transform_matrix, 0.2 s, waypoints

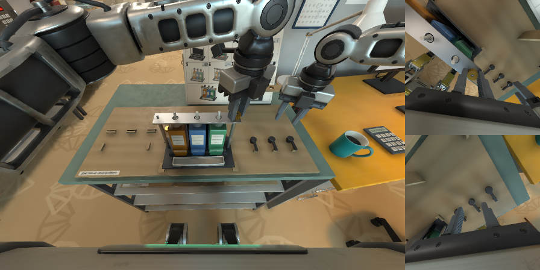R 430 -274 122, 0 0 -100, -39 -92 0, 42. L 387 -92 184, 0 0 -100, 52 -86 0, 24. Base. Head 0 52. Camera 115 0 435, 62 0 -79, 0 -100 0
right matrix: 0.919 -0.393 0.001 0.430 -0.393 -0.919 0.004 -0.274 -0.001 -0.004 -1.000 0.122; gripper: 0.042
left matrix: 0.857 0.515 -0.002 0.387 0.515 -0.857 0.002 -0.092 0.000 -0.003 -1.000 0.184; gripper: 0.024
base: 0.000 0.000 0.000
head: 0.001 0.908

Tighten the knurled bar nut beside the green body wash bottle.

right matrix: 0.919 -0.393 0.000 0.430 -0.393 -0.919 0.004 -0.274 -0.001 -0.004 -1.000 0.121
left matrix: 0.927 0.375 -0.001 0.387 0.375 -0.927 0.003 -0.092 0.000 -0.003 -1.000 0.184; gripper: 0.013
head: 0.004 0.907
